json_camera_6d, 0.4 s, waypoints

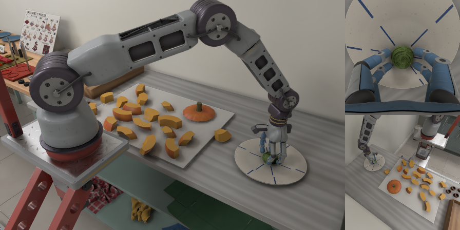R 371 152 1088, 2 84 53, -9 -53 84, 49, tips 18 -33 146, 18 32 146, -18 33 146, -18 -33 146. Base. Camera 751, -2 -84 -54
{"arm": {"position": [0.371, 0.152, 1.088], "rotation": [-0.996, 0.063, -0.069, -0.092, -0.531, 0.842], "gripper": 0.049, "thumb": [0.018, -0.033, 0.146], "index": [0.018, 0.032, 0.146], "middle": [-0.018, 0.033, 0.146], "ring": [-0.018, -0.033, 0.146]}, "base": [0.000, 0.000, 0.000]}

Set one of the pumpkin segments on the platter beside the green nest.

{"arm": {"position": [0.370, 0.142, 1.081], "rotation": [-0.996, 0.063, -0.069, -0.092, -0.531, 0.842], "gripper": 0.053, "thumb": [0.018, -0.034, 0.146], "index": [0.018, 0.034, 0.146], "middle": [-0.018, 0.034, 0.146], "ring": [-0.018, -0.035, 0.146]}, "base": [0.000, 0.000, 0.000]}
